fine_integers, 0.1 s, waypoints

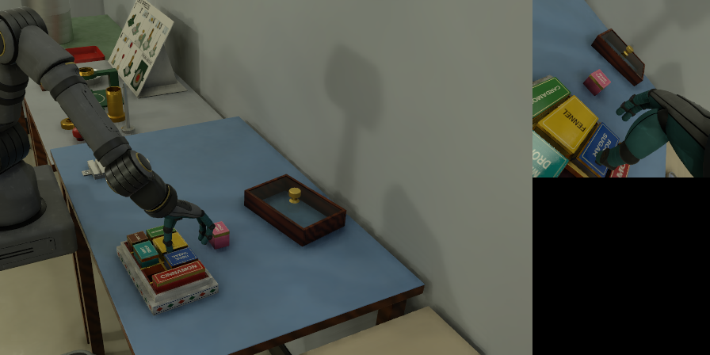R 356 -285 81, 0 0 -100, 100 5 0, 56, tips 13 3 105, 20 72 105, 6 72 105. Base. Camera 49 -1176 771, 41 76 -50, 89 -45 3
35568,-28472,8136,21580,22795,-68,5638,1279,334,10452,1998,7229,10533,561,7237,10519,0,0,0

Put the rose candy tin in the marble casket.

40964,-24487,9136,21599,22763,-53,4447,1272,1207,10452,1998,6826,10533,537,6810,10521,69,21,-1
